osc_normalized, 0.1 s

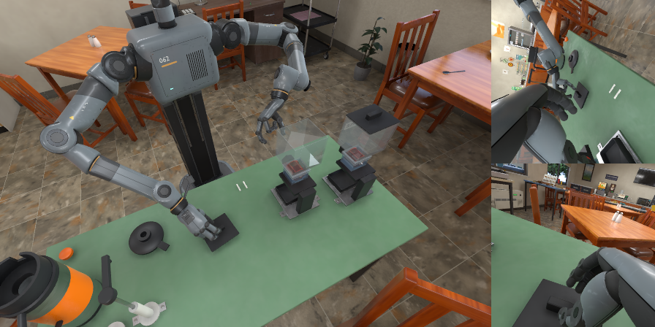R 573 -189 62, 13 42 -90, 99 -4 13, 32, tips 17 22 123, 26 70 124, 6 71 124, -13 40 67. L 457 167 224, 54 -6 -84, 11 99 0, 71, tips 17 -3 124, 28 -90 125, 6 -90 124, -13 -40 66. Base. Camera 974 -253 840, -57 32 -76, 55 83 -7

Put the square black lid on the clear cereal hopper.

[0.006, 0.012, -0.043, 0.000, 0.000, 0.000, 0.47, 0.000, 0.000, 0.000, -0.001, -0.008, 0.000, 0.000, -0.007, 0.000, 0.000, 0.000, 0.000, 0.000, 0.000, 0.000, 0.000, 0.000, 0.000, -0.48, 0.000, 0.000, 0.000, 0.000, 0.000, 0.000, 0.000, 0.000, 0.000, 0.000, 0.000, 0.000, 0.000, 0.000, 0.000]
